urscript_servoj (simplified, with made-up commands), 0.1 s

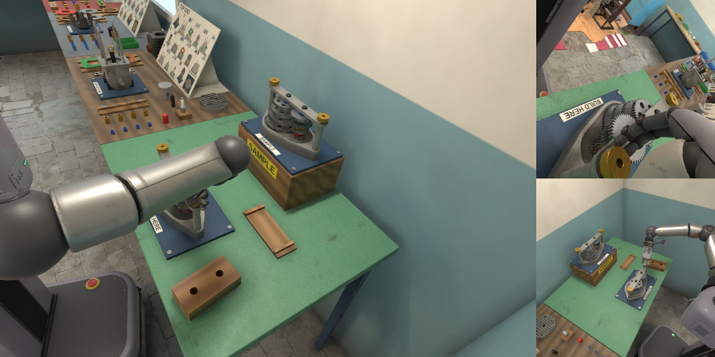R joints 118 45 57 88 148 77 88, 461 -116 140, 0 0 -100, -48 87 0, 36, tips 13 15 105, 20 63 105, 6 63 105, -8 34 55. Torso joints 662. Base. Camera 424 -593 636, 29 69 -67, 95 -30 10
servoj([2.0672, 0.7821, 0.9884, 1.5385, 2.5877, 1.3468, 1.5414])
rq_move(141)
set_thumb([0.013, 0.015, 0.105])
set_index([0.020, 0.063, 0.105])
set_middle([0.006, 0.063, 0.105])
set_ring([-0.008, 0.034, 0.055])
set_torso([0.662])
set_base([0.000, 0.000, 0.0000])

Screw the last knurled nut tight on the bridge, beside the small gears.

servoj([1.9726, 0.5898, 1.0581, 1.3395, 2.5304, 1.7040, 1.0665])
set_ring([-0.008, 0.034, 0.054])
set_base([0.000, 0.000, -0.0002])
